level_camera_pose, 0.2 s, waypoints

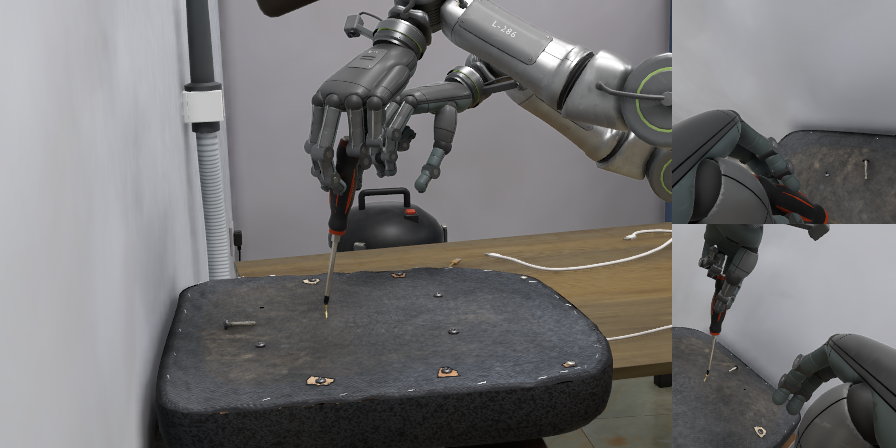R 84 298 1537, -33 87 -37, -78 -47 -42, 44, tips 18 24 148, 28 86 149, 8 86 149, -12 48 79, -26 47 71. L -3 253 1293, -10 99 -4, 63 9 77, 18, tips 16 -37 147, 29 -71 148, 7 -76 149, -12 -51 67, -26 -49 61. Camera 672, -1 23 97, 100 4 0
R521575634467587463422453458044t500500500i500500500m500500500r500500500l500500500 L499563573490599496563509577018t500500500i500500500m500500500r500500500l500500500

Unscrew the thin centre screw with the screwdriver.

Rm500501499r500500499 L500564574492600494547509588003t506474491i498509497m499514495r500500499l501500500
